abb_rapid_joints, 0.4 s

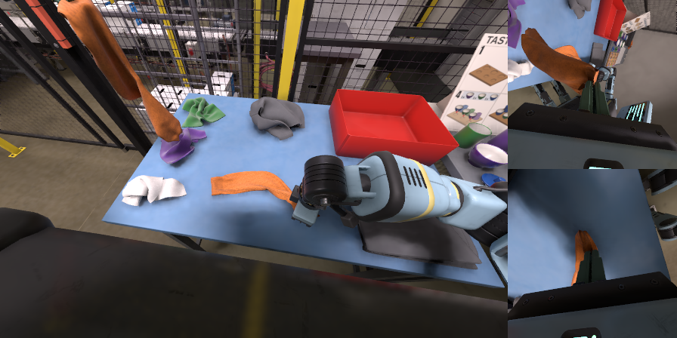R joints 95 31 -86 124 -117 97 20, 390 -100 33, 13 -4 -99, -94 33 -13, 2. L joints 120 52 -44 57 126 -114 33, 527 374 439, 0 -83 -56, 0 -56 83, 3. Torso joints 405. Base. Head 8 54. Camera 186 11 500, 57 9 -81, 15 -99 0
T_ROB_R: MoveAbsJ [94.5,31.2,-85.6,123.9,-117.1,97.1,19.7], vmax, fine, tool0;
T_ROB_R: g_MoveTo 1.8;
T_ROB_L: MoveAbsJ [119.6,51.9,-44.3,57.5,125.6,-114.1,32.9], vmax, fine, tool0;
T_ROB_L: g_MoveTo 2.7;
Set_torso [405.3];
Set_base [0.0,0.0,0.0];
Set_head [8.5,54.5];

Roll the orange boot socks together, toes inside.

T_ROB_R: MoveAbsJ [95.2,30.5,-85.0,120.0,-116.6,96.1,16.6], vmax, fine, tool0;
T_ROB_R: g_MoveTo 0.0;
T_ROB_L: MoveAbsJ [119.6,51.7,-44.3,57.2,125.5,-114.2,32.7], vmax, fine, tool0;
T_ROB_L: g_MoveTo 0.1;
Set_base [-19.6,-1.6,0.1];
Set_head [8.3,54.5];
